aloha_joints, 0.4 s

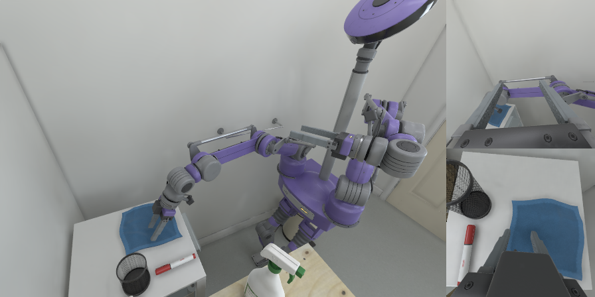R joints -14 58 78 -11 55 19, 765 -15 49, 47 -2 -88, -4 -100 0, 44. L joints 34 -21 74 87 100 72, 326 118 450, 40 -91 -11, -91 -38 -16, 80. Torso joints 277. Camera 789 479 733, -41 -72 -56, -89 45 7
[0.601, -0.373, 1.300, 1.515, 1.750, 1.263, 1.00, -0.238, 1.005, 1.360, -0.192, 0.962, 0.335, 0.55, 0.277]

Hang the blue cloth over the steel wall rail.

[0.601, -0.373, 1.300, 1.515, 1.750, 1.263, 1.00, -0.237, 1.001, 1.449, -0.191, 0.963, 0.334, 0.55, 0.277]
